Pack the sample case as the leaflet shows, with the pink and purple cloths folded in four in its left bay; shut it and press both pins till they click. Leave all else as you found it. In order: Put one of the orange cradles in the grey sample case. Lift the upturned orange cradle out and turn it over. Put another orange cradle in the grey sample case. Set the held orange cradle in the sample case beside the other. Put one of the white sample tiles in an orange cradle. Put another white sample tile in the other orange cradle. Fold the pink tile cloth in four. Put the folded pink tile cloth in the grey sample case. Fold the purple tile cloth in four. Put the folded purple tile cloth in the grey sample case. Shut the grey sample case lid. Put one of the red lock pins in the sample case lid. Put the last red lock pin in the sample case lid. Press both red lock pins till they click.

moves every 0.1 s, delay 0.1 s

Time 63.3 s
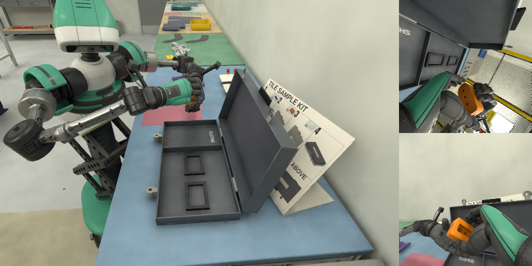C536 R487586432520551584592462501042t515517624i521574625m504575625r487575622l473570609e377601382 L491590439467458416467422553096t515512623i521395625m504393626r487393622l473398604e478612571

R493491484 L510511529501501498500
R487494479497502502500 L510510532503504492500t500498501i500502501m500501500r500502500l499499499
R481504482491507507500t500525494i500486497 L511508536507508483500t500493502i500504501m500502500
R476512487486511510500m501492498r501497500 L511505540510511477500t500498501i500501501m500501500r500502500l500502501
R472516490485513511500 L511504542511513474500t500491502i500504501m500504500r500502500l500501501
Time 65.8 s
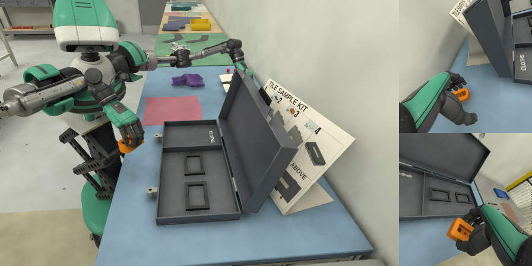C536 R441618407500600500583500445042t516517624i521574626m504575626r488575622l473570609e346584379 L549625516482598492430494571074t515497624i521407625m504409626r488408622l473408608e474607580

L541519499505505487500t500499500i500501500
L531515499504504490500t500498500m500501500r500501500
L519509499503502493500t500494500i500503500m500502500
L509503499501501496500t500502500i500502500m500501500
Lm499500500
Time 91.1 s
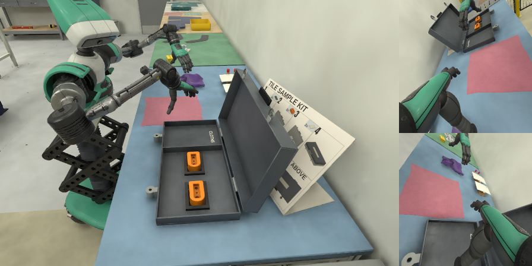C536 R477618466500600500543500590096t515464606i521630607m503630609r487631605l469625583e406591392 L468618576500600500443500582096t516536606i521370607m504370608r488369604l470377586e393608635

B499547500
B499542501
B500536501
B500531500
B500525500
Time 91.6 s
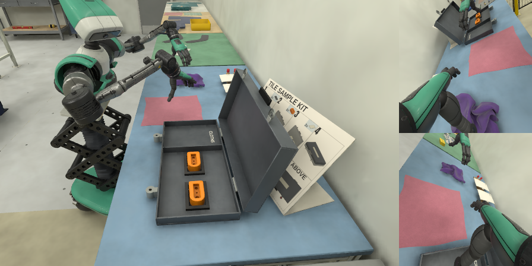C536 R475618490500600500543500590096t515464606i521630607m504630609r487631605l469625583e405591415 L466618600500600500443500582096t516536606i521370607m504370608r488369604l470377586e390608659

B500519500
B500513500
B500507500
B503504500
B509509500
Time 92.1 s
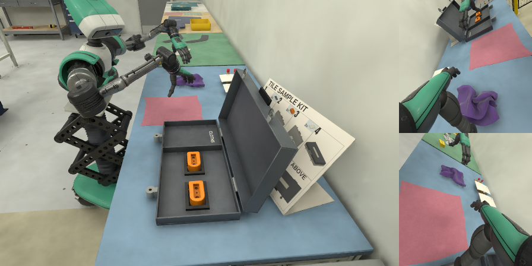C536 R474618499500600500543500590096t515464606i521630607m504630609r487631605l469625583e404591425 L465618609500600500443500582096t516536606i521370607m504370608r488369604l470377586e390608668

B517518500
B525526501
B530532501
B533536500
B534536500
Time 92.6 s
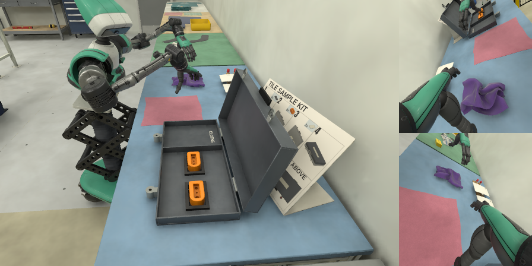C536 R483618511500600501543499590096t515464606i521630607m503630609r487631605l469625583e413591436 L474618620500600500443500582096t516536606i521370607m504370608r488369604l470377586e399608680

B532533501
B528529501
B521522500
B513514500
hold
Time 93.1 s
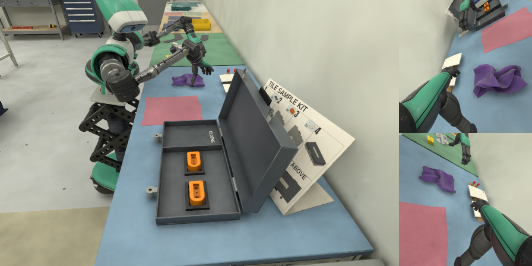C536 R497618527500600500543500590096t515464606i521630607m503630609r487631605l469625583e427591453 L488619637500600500443500582096t516536606i521370607m504370608r488369604l470377586e413608697

hold
hold
hold
hold
hold
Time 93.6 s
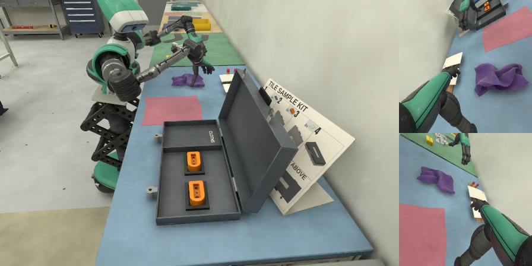C536 R498618529500600501543499590096t515464606i521630607m503630609r487631605l469625583e428591455 L489618639500600500443500582096t516536606i521370607m504370608r488369604l470377586e414608698

hold
hold
R511502507500497497500t500501500i500499500m501499500r500499501l500499501 L513503492501503497500t500499501i500501501m500501501r500501501l500499498
R525505515499493494500t500502502i500498502m501498502r500498502l501498502 L528508485502507494500t500498502i500502502m500502502r500502503l500500499
R537508521498491493500t500503503i500498502m500498501 L541512480503509493500t500496503m500501501
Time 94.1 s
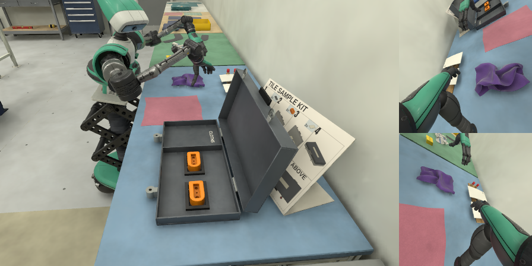C536 R500618530502600501541499591096t515464606i521629607m504630609r487631605l469625584e430591456 L491619638502600500444501583096t516536606i521371607m504370608r488370604l470377586e415608698

R541508524498490491500t500501502m500498502r500498502l500500501 L546513477503510492500t500499501m500502501r500501501l500499500
R542508525498489490500t500502501i500498501r500498501 L547512475503511490500t500498502r500502501
R542507525498489489500t500508505i500494503m500496502r500497502l500500501e533499528 L547511475503511489500t500492506i500505503m500503502r500503502l500500501
R543507525499489489500t500502502i500499500m500499500e530499529 L547512475503511489500t499498502i500501501m500501501
R543508525499489489500t500505503i500497502m500498501r500497502l501498502 L548513475503511490500t500495503i500503502m500502501r500503503l501502502
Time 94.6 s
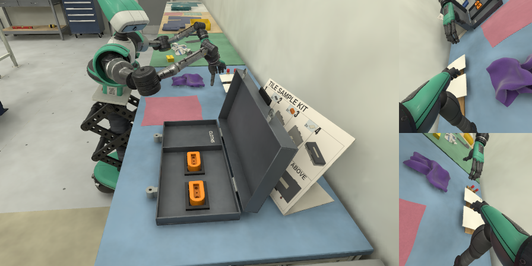C536 R521623543517599499523498597096t515468610i521625610m504627611r488627608l470622587e447591468 L515625626516599504461503592096t516531611i521374609m504373610r488373607l470378587e435614684

R543508525498489489500t500497499i500501500m500500501r500499501 L548513476503511489500t500503499i500499501m500501502r500501501
R543508525498489489500t500501500i500501499m500501500r500498502l500499501 L548513476504512489500t500501500i500499500m500499500r500503502l500501501
R543508525498489489500t500509505i500497502m500497501 L547512476503511489500t500493504i500505502m500502501
R541508523499489490500t500502502i500497503m500496503r500498502 L546512476503510490500t500498501i500504503m500504503r500502502
R533506519499491492500i500498503l500501499 L538510481503509491500t500497502i500503502m500502501l500499499
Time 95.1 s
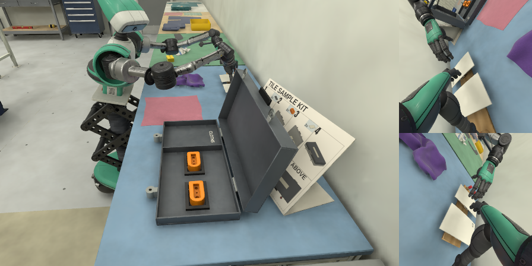C536 R545627556534594501502498600096t515472613i521624611m504625612r488624610l471618592e462594488 L541632614533594504482502598096t515528613i521376611m504374612r488377610l472382592e450613665

R524504513499494494500t500496498i500502499m500502500e510499530 L527507486502507493500t500504498i500498499m500500501
R512501507499497496500t500507504i500496502m500498501 L514503494t500500501i500501500m500501500
Rt500499500i500498501m500500501 L505499498t500489505i500507503m500504502
Rt500507503i500494503m500496501 Lt500499500i500499500m500500501
R500500499t500496498i500501500m500500501 L500499500500500499500t500492503i500502501m500502501
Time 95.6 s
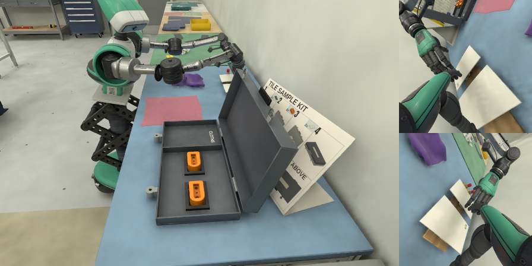C536 R556629562541591503492500600096t515476616i521620614m504622615r488623612l472618591e467594501 L553636607542591503492500600096t515524616i521380614m504378614r488377612l472382592e457609651

L500502501t500506497i500497499m500501501r500502501l500501501
Rt500495497i500503499m500501500 L500510502t500501500m500500501
L501519503t500498501i500500501m500500501
L501521503t500503499i500499500m500499500
L501518502t500504498i500501501m500501501
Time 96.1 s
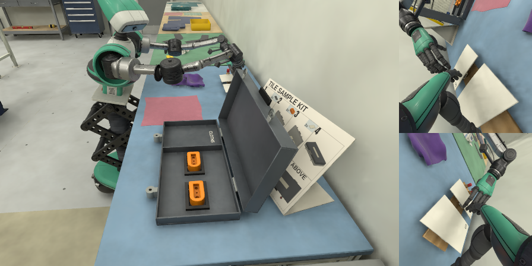C536 R556629562542591503492500600096t515473614i521621614m504622616r488623612l472618591e467594501 L554638608542591503492500600096t515524616i521379614m504378616r488379612l472383593e456611652

L500515501
L500513500
L499508499
hold
hold
